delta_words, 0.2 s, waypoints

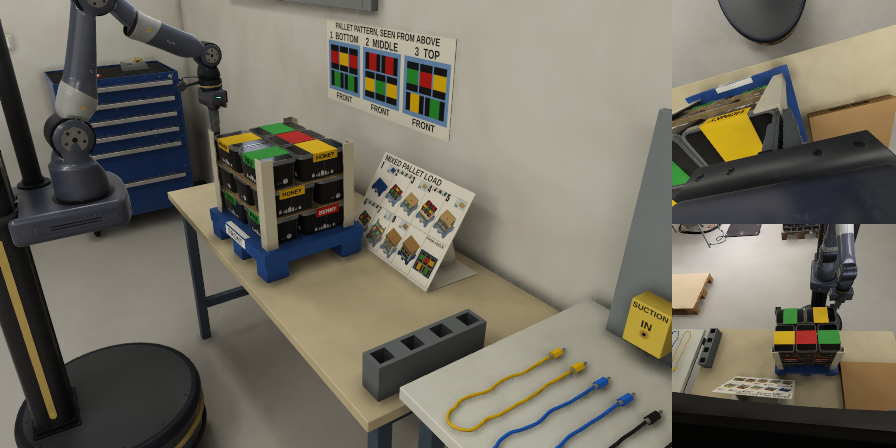R -384 474 1669, 0 100 0, -55 0 83, 3. Base. Camera 841, -1 44 90, 100 2 0

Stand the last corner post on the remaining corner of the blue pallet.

R down 3 tipaway 0 close 3 B500500500
